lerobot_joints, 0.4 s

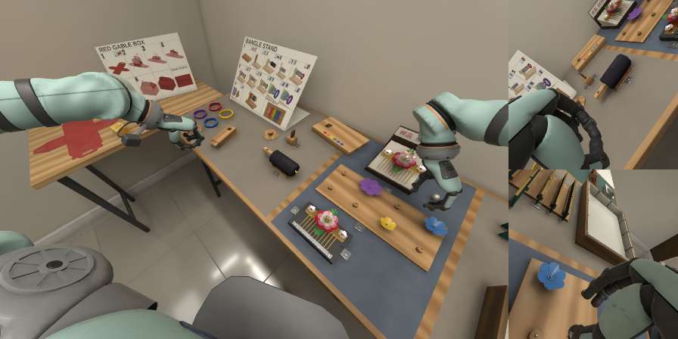R joints 105 56 -107 81 -112 129 -40, 495 -287 910, 0 1 -100, -84 -55 0, 31, tips 12 17 104, 20 60 105, 5 61 105. L joints 45 113 -37 126 126 -46 1, 421 317 992, 0 0 -100, -76 65 0, 0, tips 14 -33 90, 17 -42 91, 6 -37 57. Torso joints 202. Base. Camera 163 29 1315, 57 24 -79, 32 -94 -6
{"right_j1.pos": 105.3, "right_j2.pos": 56.1, "right_j3.pos": -106.5, "right_j4.pos": 81.4, "right_j5.pos": -112.4, "right_j6.pos": 129.2, "right_j7.pos": -40.2, "right_grip.pos": 38, "right_thumb_x.pos": 12.5, "right_thumb_y.pos": 17.4, "right_thumb_z.pos": 104.2, "right_index_x.pos": 19.8, "right_index_y.pos": 60.5, "right_index_z.pos": 105.1, "right_middle_x.pos": 5.1, "right_middle_y.pos": 61.4, "right_middle_z.pos": 105.2, "left_j1.pos": 45.1, "left_j2.pos": 113.4, "left_j3.pos": -36.6, "left_j4.pos": 126.1, "left_j5.pos": 126.4, "left_j6.pos": -46.5, "left_j7.pos": 1.3, "left_grip.pos": 0, "left_thumb_x.pos": 14.1, "left_thumb_y.pos": -32.8, "left_thumb_z.pos": 89.7, "left_index_x.pos": 17.1, "left_index_y.pos": -42.3, "left_index_z.pos": 90.6, "left_middle_x.pos": 5.6, "left_middle_y.pos": -36.9, "left_middle_z.pos": 57.0, "t1.pos": 201.7, "forward.pos": 0.0, "left.pos": 0.0, "turn_left.pos": 0.0}

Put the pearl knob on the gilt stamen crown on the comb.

{"right_j1.pos": 107.2, "right_j2.pos": 55.5, "right_j3.pos": -115.5, "right_j4.pos": 71.3, "right_j5.pos": -120.2, "right_j6.pos": 118.3, "right_j7.pos": -69.0, "right_grip.pos": 40, "right_thumb_x.pos": 12.1, "right_thumb_y.pos": 16.1, "right_thumb_z.pos": 104.4, "right_index_x.pos": 19.9, "right_index_y.pos": 61.2, "right_index_z.pos": 105.3, "right_middle_x.pos": 5.1, "right_middle_y.pos": 61.8, "right_middle_z.pos": 105.4, "left_j1.pos": 45.1, "left_j2.pos": 113.4, "left_j3.pos": -36.6, "left_j4.pos": 126.1, "left_j5.pos": 126.4, "left_j6.pos": -46.5, "left_j7.pos": 1.3, "left_grip.pos": 0, "left_thumb_x.pos": 15.1, "left_thumb_y.pos": -34.8, "left_thumb_z.pos": 89.7, "left_index_x.pos": 17.2, "left_index_y.pos": -40.2, "left_index_z.pos": 89.7, "left_middle_x.pos": 5.6, "left_middle_y.pos": -36.9, "left_middle_z.pos": 57.1, "t1.pos": 201.7, "forward.pos": 0.0, "left.pos": 0.0, "turn_left.pos": 0.0}
